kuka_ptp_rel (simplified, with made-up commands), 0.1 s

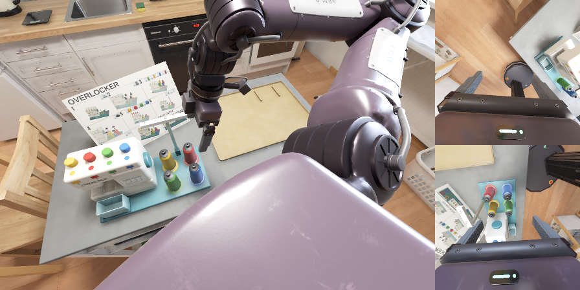R joints 127 75 -106 139 -80 21 92, 351 -210 340, 11 23 -97, -91 42 0, 110. L joints -24 138 20 97 -73 42 138, 466 384 397, -4 0 -100, 29 -96 -1, 110. Torso joints 820. Base. Head -44 57. Camera 105 -48 717, 39 -38 -84, -70 -72 0

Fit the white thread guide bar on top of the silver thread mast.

END
